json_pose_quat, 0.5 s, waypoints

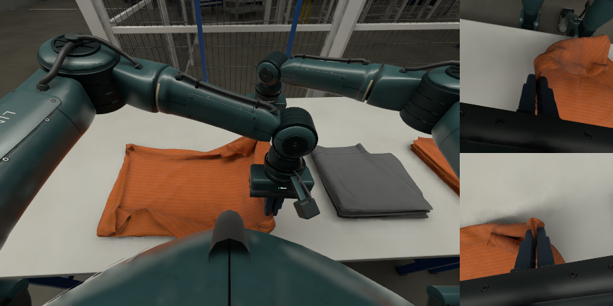R 572 -103 954, 15 0 -99, -4 -100 -1, 5. L 283 -94 955, -14 1 -99, 4 100 1, 5. Base. Head 0 48. Camera 108 -1 1341, 67 0 -74, 0 -100 0
{"right": {"position": [0.572, -0.103, 0.954], "rotation": [0.003, -0.997, 0.020, -0.074], "gripper": 0.005}, "left": {"position": [0.283, -0.094, 0.955], "rotation": [0.070, -0.020, -0.997, -0.005], "gripper": 0.005}, "base": [0.000, 0.000, 0.000], "head": [-0.002, 0.839]}

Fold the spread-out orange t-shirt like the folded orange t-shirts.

{"right": {"rotation": [0.002, -0.997, 0.019, -0.074], "gripper": 0.002}, "left": {"rotation": [0.070, -0.019, -0.997, -0.004], "gripper": 0.007}, "base": [0.000, -0.004, 0.000]}
